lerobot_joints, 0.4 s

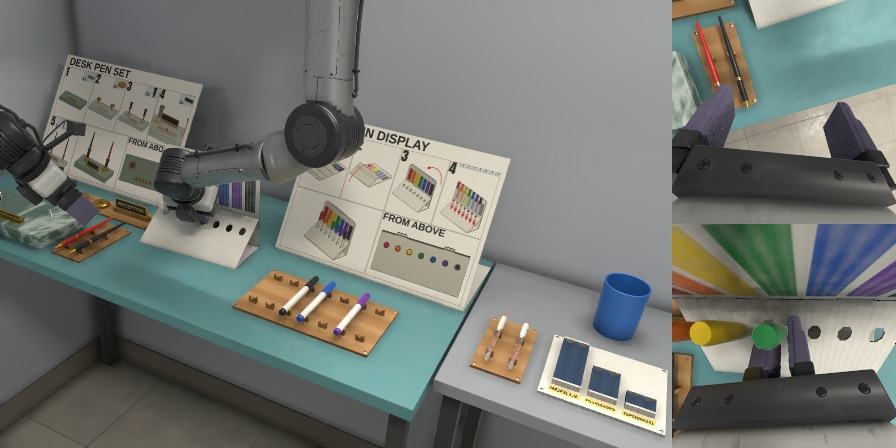R joints -11 9 -71 81 -51 -65 93, 168 17 74, 64 -1 -77, -2 -100 0, 12. L joints 6 49 -120 110 -59 -63 97, -6 189 149, 46 -38 -80, -64 -77 0, 94. Torso joints 623. Base. Camera -965 -429 689, 88 13 -46, 18 -98 7
{"right_j1.pos": -10.8, "right_j2.pos": 9.0, "right_j3.pos": -71.1, "right_j4.pos": 81.1, "right_j5.pos": -51.2, "right_j6.pos": -64.8, "right_j7.pos": 92.8, "right_grip.pos": 13, "left_j1.pos": 6.3, "left_j2.pos": 49.0, "left_j3.pos": -120.0, "left_j4.pos": 110.5, "left_j5.pos": -59.5, "left_j6.pos": -63.1, "left_j7.pos": 97.3, "left_grip.pos": 100, "t1.pos": 622.7, "forward.pos": 0.0, "left.pos": 0.0, "turn_left.pos": 0.0}

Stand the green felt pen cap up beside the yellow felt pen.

{"right_j1.pos": -10.8, "right_j2.pos": 9.0, "right_j3.pos": -71.1, "right_j4.pos": 80.9, "right_j5.pos": -51.2, "right_j6.pos": -64.6, "right_j7.pos": 92.9, "right_grip.pos": 23, "left_j1.pos": 6.3, "left_j2.pos": 49.0, "left_j3.pos": -120.0, "left_j4.pos": 110.5, "left_j5.pos": -59.5, "left_j6.pos": -63.1, "left_j7.pos": 97.3, "left_grip.pos": 100, "t1.pos": 622.5, "forward.pos": 0.0, "left.pos": 0.0, "turn_left.pos": 0.0}
